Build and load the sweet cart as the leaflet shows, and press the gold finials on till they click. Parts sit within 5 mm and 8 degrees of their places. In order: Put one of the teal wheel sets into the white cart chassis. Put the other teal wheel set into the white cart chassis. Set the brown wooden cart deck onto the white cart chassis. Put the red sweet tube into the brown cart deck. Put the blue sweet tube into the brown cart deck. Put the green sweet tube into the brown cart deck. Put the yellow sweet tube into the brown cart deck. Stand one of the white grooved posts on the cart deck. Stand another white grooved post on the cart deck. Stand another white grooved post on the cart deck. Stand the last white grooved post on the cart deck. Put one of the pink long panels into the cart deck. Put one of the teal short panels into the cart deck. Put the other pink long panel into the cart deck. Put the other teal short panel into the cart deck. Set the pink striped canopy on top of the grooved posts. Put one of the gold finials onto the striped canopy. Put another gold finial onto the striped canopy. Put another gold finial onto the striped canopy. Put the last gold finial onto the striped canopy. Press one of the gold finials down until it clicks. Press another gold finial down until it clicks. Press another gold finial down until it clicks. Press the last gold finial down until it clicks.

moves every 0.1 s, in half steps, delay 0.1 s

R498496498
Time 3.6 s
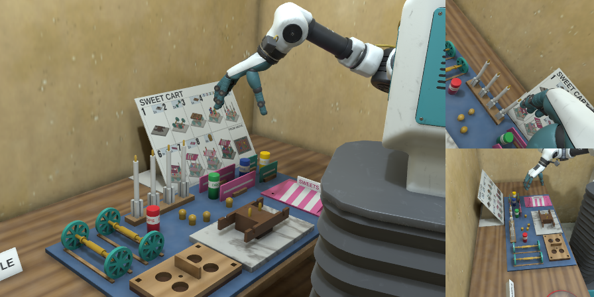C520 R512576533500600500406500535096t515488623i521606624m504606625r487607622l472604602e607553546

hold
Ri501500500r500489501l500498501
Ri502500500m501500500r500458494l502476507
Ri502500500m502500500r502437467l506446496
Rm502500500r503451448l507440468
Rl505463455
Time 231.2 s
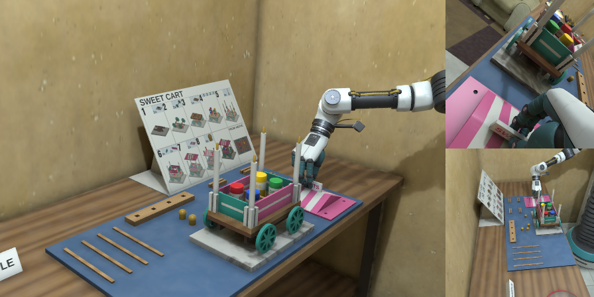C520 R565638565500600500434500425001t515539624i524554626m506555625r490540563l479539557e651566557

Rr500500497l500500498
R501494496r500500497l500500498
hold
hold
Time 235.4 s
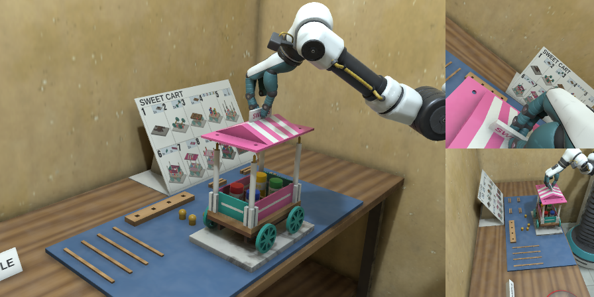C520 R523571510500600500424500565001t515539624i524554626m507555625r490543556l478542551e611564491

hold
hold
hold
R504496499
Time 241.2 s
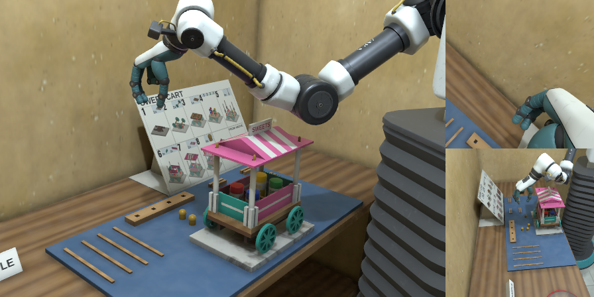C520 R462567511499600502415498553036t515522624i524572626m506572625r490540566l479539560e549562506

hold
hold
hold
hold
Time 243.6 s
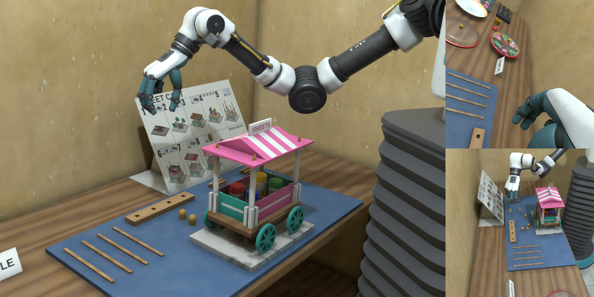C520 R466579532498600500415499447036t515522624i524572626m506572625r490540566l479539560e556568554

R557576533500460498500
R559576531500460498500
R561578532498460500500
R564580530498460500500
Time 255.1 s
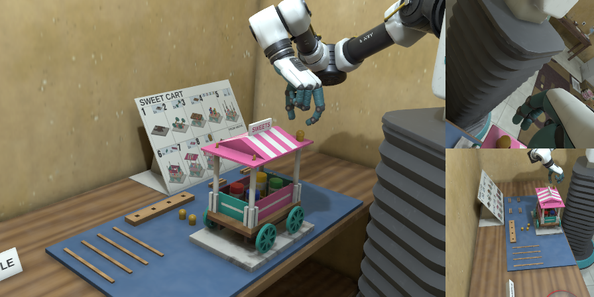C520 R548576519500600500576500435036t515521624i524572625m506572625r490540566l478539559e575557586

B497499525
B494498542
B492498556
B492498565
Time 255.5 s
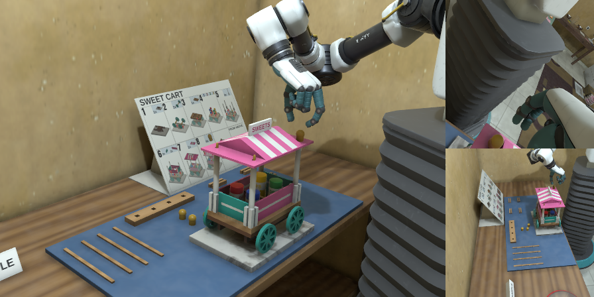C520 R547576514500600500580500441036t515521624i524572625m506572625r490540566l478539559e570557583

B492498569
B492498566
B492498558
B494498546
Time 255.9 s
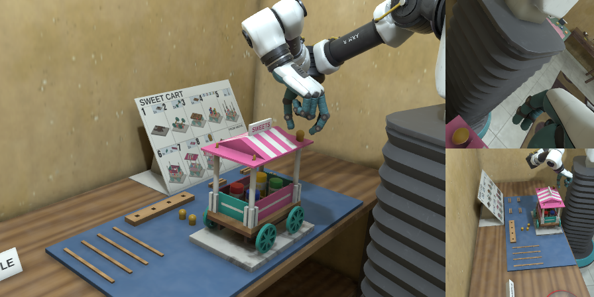C520 R546576499500600500590500457036t515521624i524572625m506572625r490540566l478539559e555557571

B496499530
hold
hold
hold
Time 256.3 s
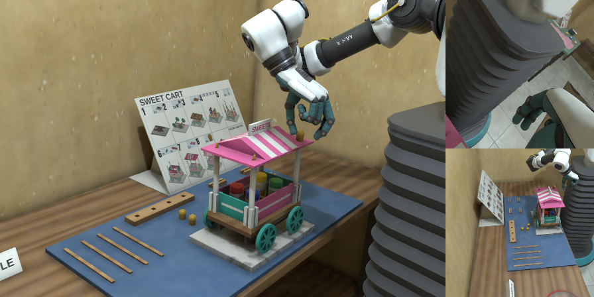C520 R546576492500600500594500466036t515521624i524572625m506572625r490540566l478539559e549558565

hold
hold
R496500499500502500500
R475508502500510500500
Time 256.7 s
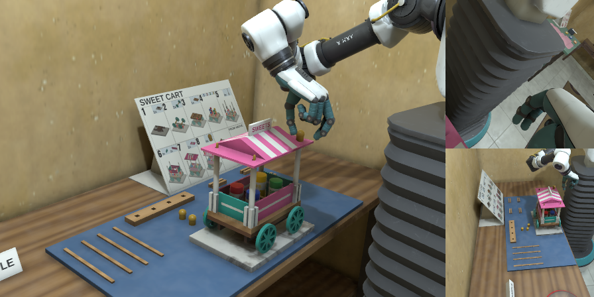C520 R546576492500600500594500466036t515521624i524572625m506572625r490540566l478539559e549557565

R447514502500520500500
R418506495500530500500
R397492487500538500500
R387480483500542500500
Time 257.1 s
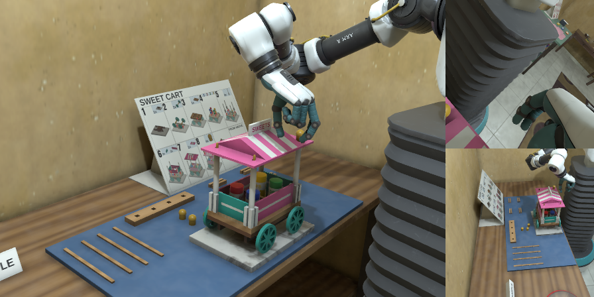C520 R537578493500600500589500455036t515521624i524572625m506572625r490540566l478539559e548556566

R388476488502542500500
R389478496502542502500
R393484507502542502500
R393492519500544502500
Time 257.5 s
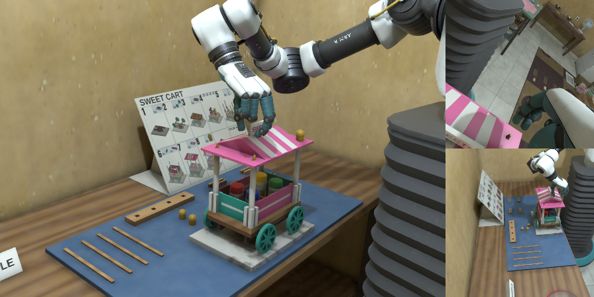C520 R514575491501600500573500431036t515521624i524572625m506572625r490540566l478539559e544557558

R395502530500544502500
R403516543500542502500
R411530553502542502500
R421550563502542502500
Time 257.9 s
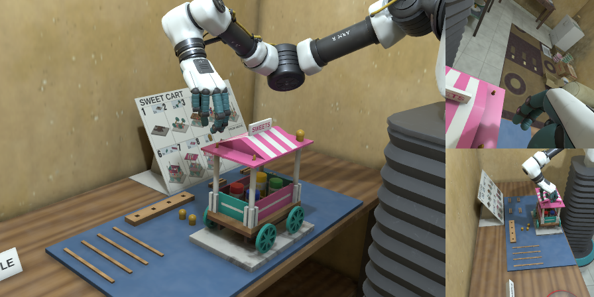C520 R494576496501600500550499413036t515521624i524572625m506572625r490540566l478539559e541554556

R439566568502538502500
R458582572500534502500
R477592569500528502500
R497600562500522502500
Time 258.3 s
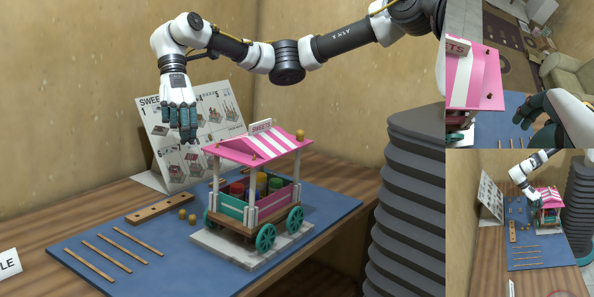C520 R480589509501600500525500403036t515521624i524572625m506572625r490540566l478539559e543552562

R512602555502518502500
R526608547502514500500
R536606539500512500500
R547606531500508500500
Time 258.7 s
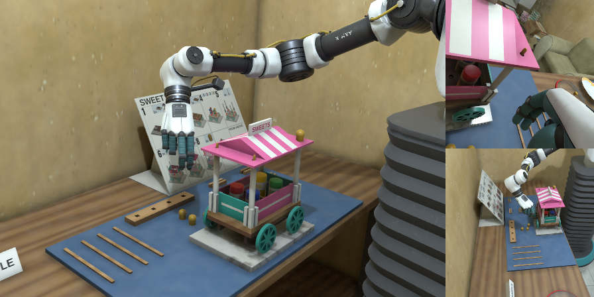C520 R481610521501600500512500401036t515521624i524572625m506572625r490540566l478539559e549553570

R552604526
R552590518500502502500
R547574511
R530542505
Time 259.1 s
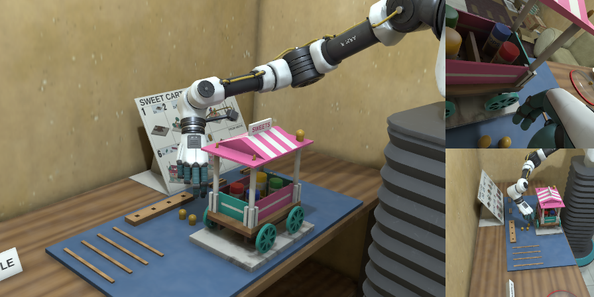C520 R490630526501600500508500400036t515521624i524572625m506572625r490540566l478539559e557557574

R514516501
hold
hold
R500496498
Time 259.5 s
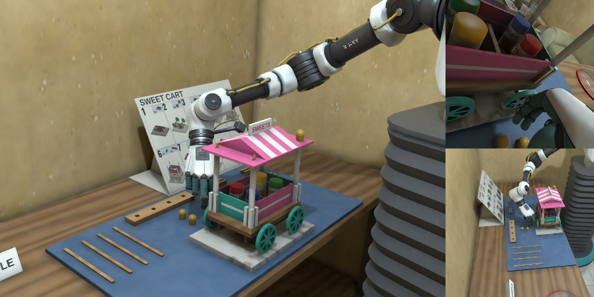C520 R494636527500600500508500400036t515521624i524572625m506572625r490540566l478539559e559559575

R500510498
R502538498
R504554499t500505500i500497500m500496500
R504552499
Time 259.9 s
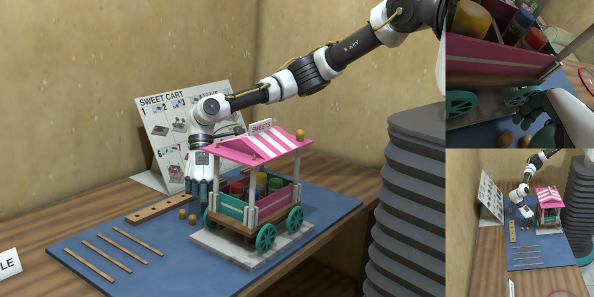C520 R494641527500600500508500400035t515522624i524572625m506572625r490540566l478539559e560562572

R502534498i500497500m500496500
Ri500500501m501500500
Rt501507499i500498500m500497500r500500498l500500499
R502496498t500502500i500499500m500499500r500500499l501500500
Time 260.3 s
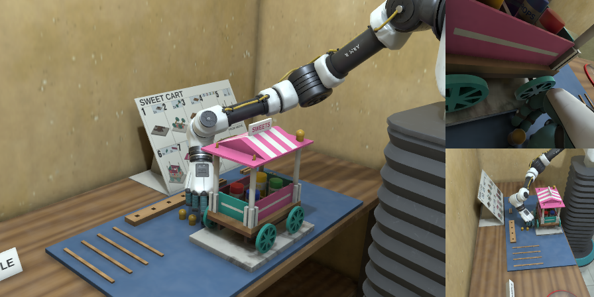C520 R494647527500600500508500400027t515526624i524569625m506568625r490540566l478539559e560568567

Rt500506498i500497499m500496499r500500498l501500499
Rt499502500i500496500m500496500r500500501l500500501
Ri500490501
Ri500492501m500497501
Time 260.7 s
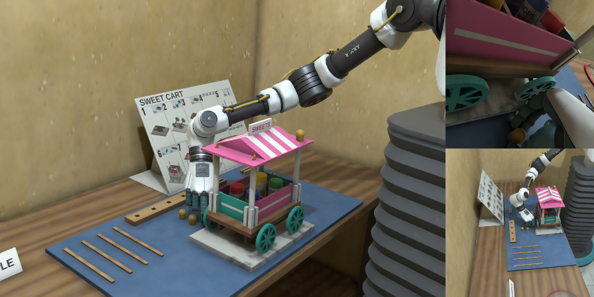C520 R494647527500600500508500400017t515532623i524565625m506564625r490540565l479539559e560568567

Rt500502501i500494500m500496501
Rt500503500m500495500
Rt501500500i500497499m500499499
Rt501505498i499495498m500498498r500500499l501500499
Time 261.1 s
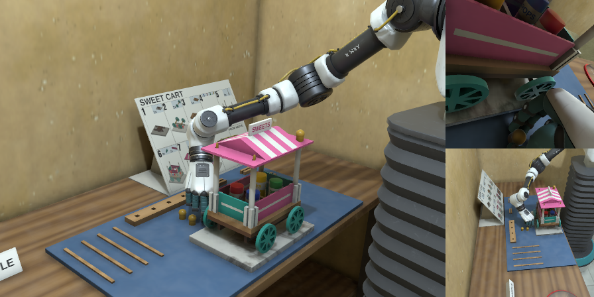C520 R494647527500600500508500400012t515532625i524559626m506560626r490540566l478539560e560568567

Rt501512496i499493497m500496497r500500497l501500497
Rt501514496i499493498m500495498
Rt501510497i499495498m500497499r500500497l501500497
Rr500500497l501501497
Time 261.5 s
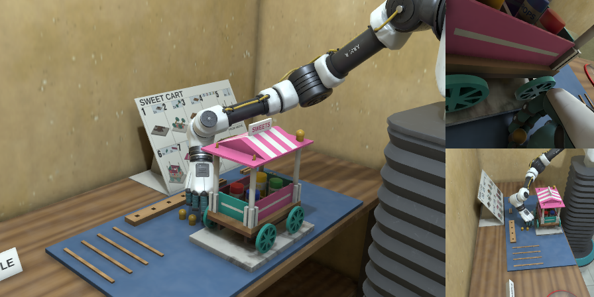C520 R494647527500600500508500400009t515534624i524557625m506560624r490540563l479539557e560568567

Rt501508498i498494498m500496499r500500497
Rr500500497l500500498
Rr500500497l500500498
hold
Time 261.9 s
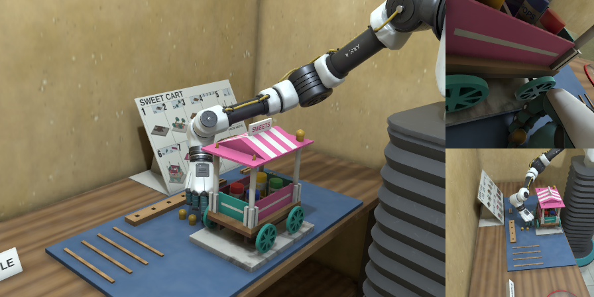C520 R494647527500600500508500400010t514534624i524557625m506559625r490540560l479539554e560568567

hold
R502496500t502509497i499495498r500501498l500501499
hold
hold
R500496500r499501499l500501499
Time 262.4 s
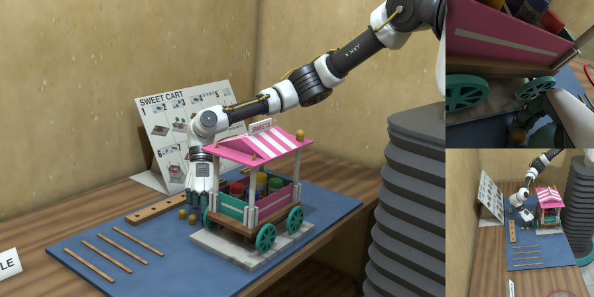C520 R494647527500600500508500400009t515534624i524557625m506559625r490541557l479541552e560568567

hold
hold
R502480498r500502499
R500460498500498500500
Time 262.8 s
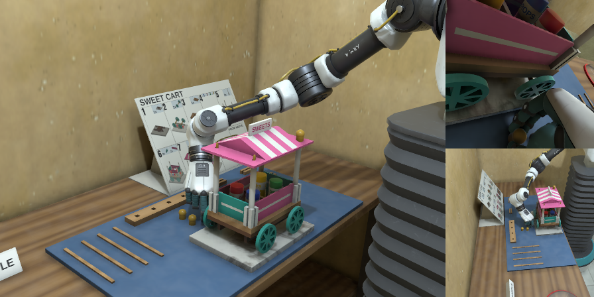C520 R494647527500600500508500400009t515534624i524557625m506559625r490542556l478541551e560568567

R489436504500490500500
R474420507500480500500
R465400504500472500500
R464388497500468498500
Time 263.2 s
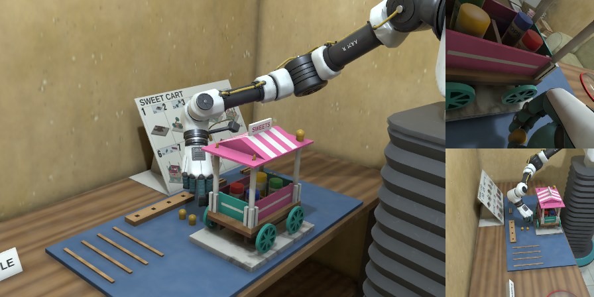C520 R490635528500600500517500401009t515534624i524557625m506559625r490543556l478541551e557562570

R472380489500466498500t501509497i499494498
R479380480500468500500t501511497i499493498m499495498
R491382470500472500500t501513496
R498386465502476500500i498492498m500494498
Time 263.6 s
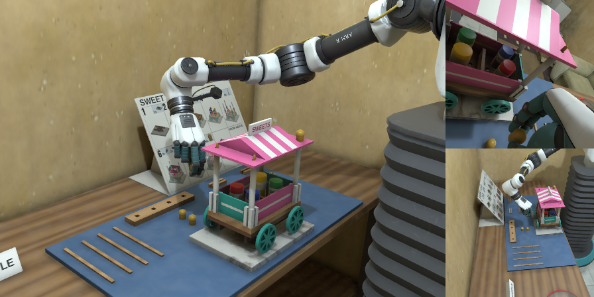C520 R485612526500600500538500408009t515534623i524557625m506559625r490543556l478541551e549555568

R507396461502480500500t501508497i499495498m500497498
R514410458500482500500t502509497i498494498m500496498
R523418451500486498500t502511497m500495498
R530430449500488498500i498493498
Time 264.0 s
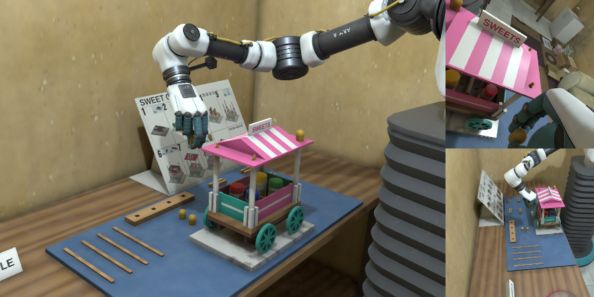C520 R486593518500600500551500414009t515534623i524557626m506559625r490543556l478541551e545550566

R538442446500490500500t501509498i499494498m500496499
R547454444498492500500
R553472445
R554488449500498498500
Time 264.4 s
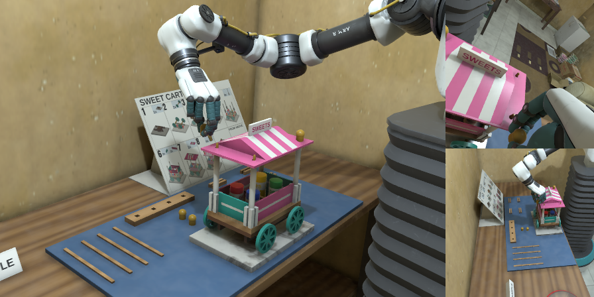C520 R493582508500600500556500417009t515534624i524557626m506559625r490543556l478541551e543549565

R536498468t502510497m500496498
Rt502509497
R503498496498500500500
hold
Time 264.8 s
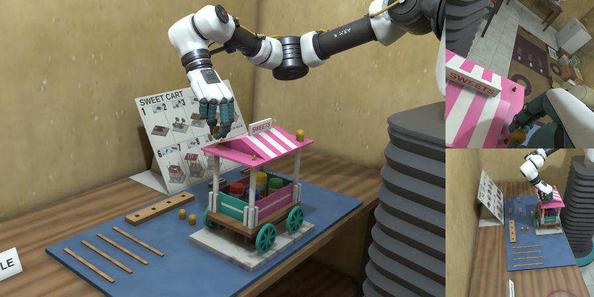C520 R499582502500600501557500417009t515534624i524557626m506559625r490543556l478541551e545550566

hold
R504500499
R505506497
R505512497
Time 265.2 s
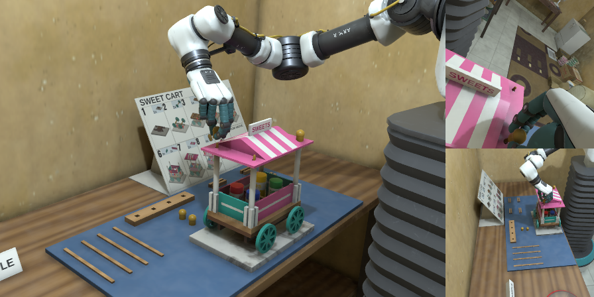C520 R499582502501600500557500418009t515534624i524557626m506559625r490543556l478541551e545550566

R504516499
R502516500
R502516500
hold
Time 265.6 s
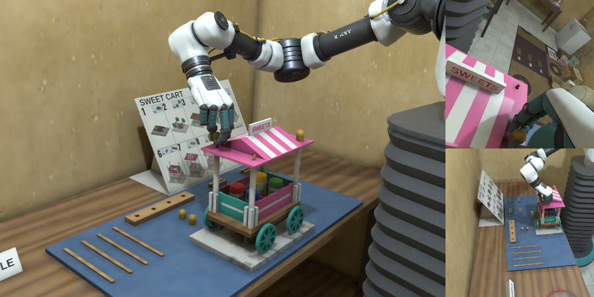C520 R500586502501600500557500418009t515534624i524557626m506559625r490543556l478541551e545552566

R502502498
hold
hold
Rt500504499i499497499m500499500
Rt500499500i500499500m500499500
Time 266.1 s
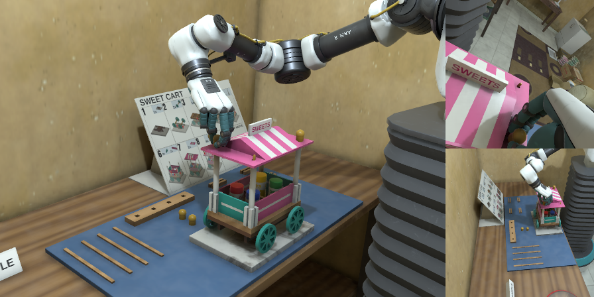C520 R500587502501600500557500418009t515534624i524557626m506559625r490543556l478541551e546553566

Rt500498500i500502500m500502500
Rt500496500i500504500m500504500
Rt500494500i500511500m500508500r500499502l500499501
Rr500496504l501497503
